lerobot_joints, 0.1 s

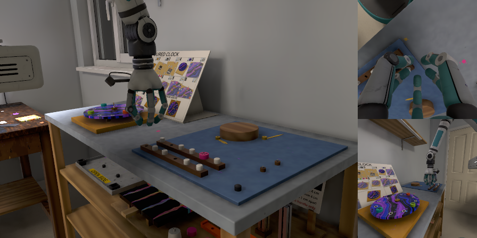R joints -4 31 126 1 23 2, 467 35 83, 0 1 -100, 100 3 0, 34, tips 0 -25 147, 24 -8 147, 15 20 147, -15 20 146, -24 -8 147. Torso joints 803. Base. Camera 19 -708 295, 59 77 -24, 79 -61 -4
{"j1.pos": -4.5, "j2.pos": 31.0, "j3.pos": 126.3, "j4.pos": 1.3, "j5.pos": 22.7, "j6.pos": 1.9, "grip.pos": 22, "thumb_x.pos": 0.0, "thumb_y.pos": -24.8, "thumb_z.pos": 146.7, "index_x.pos": 23.8, "index_y.pos": -7.5, "index_z.pos": 146.6, "middle_x.pos": 14.8, "middle_y.pos": 20.4, "middle_z.pos": 146.7, "ring_x.pos": -14.7, "ring_y.pos": 20.4, "ring_z.pos": 146.5, "little_x.pos": -23.8, "little_y.pos": -7.5, "little_z.pos": 146.8, "t1.pos": 803.3, "forward.pos": 0.0, "left.pos": 0.0, "turn_left.pos": 0.0}

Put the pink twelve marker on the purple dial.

{"j1.pos": 3.8, "j2.pos": 31.8, "j3.pos": 125.3, "j4.pos": -0.2, "j5.pos": 22.8, "j6.pos": -5.1, "grip.pos": 22, "thumb_x.pos": 0.0, "thumb_y.pos": -25.4, "thumb_z.pos": 146.7, "index_x.pos": 23.9, "index_y.pos": -7.5, "index_z.pos": 146.5, "middle_x.pos": 15.1, "middle_y.pos": 20.6, "middle_z.pos": 146.7, "ring_x.pos": -15.4, "ring_y.pos": 20.7, "ring_z.pos": 146.4, "little_x.pos": -24.2, "little_y.pos": -8.2, "little_z.pos": 146.9, "t1.pos": 803.3, "forward.pos": 0.2, "left.pos": 0.2, "turn_left.pos": 0.0}
